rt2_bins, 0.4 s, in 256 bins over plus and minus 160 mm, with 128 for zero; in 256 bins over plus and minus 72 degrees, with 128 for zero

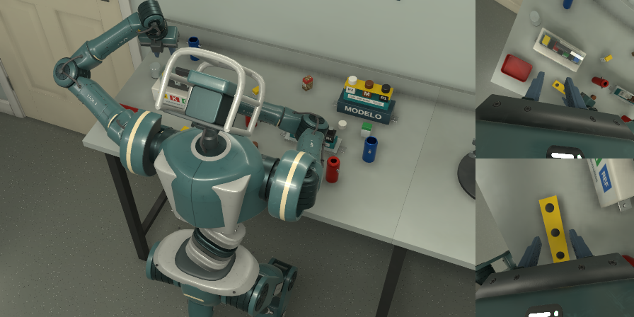R 313 188 907, 5 34 -94, 99 -16 -1, 55. L 383 319 1140, 30 8 -95, 26 -97 0, 40. Base. Camera -885 -514 2424, 57 28 -77, 38 -92 -5

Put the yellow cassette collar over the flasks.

0 129 134 104 128 127 129 127 128 128 128 128 128 128 161 128 128 128
